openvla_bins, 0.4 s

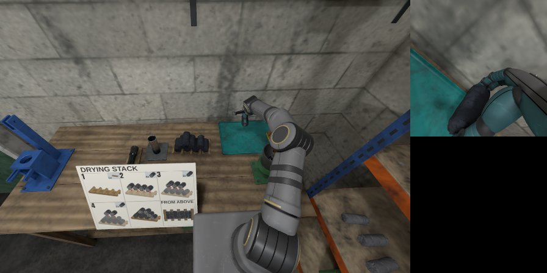R 231 -102 929, 10 65 75, 13 -76 64, 79, tips 13 -9 103, 19 83 104, 3 82 105. Base. Head -3 50. Camera 761, 0 -64 -77

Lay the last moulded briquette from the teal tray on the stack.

63 146 103 131 90 151 201 128 128 128 128 128 128 128 128 128 128 128 128 128 128
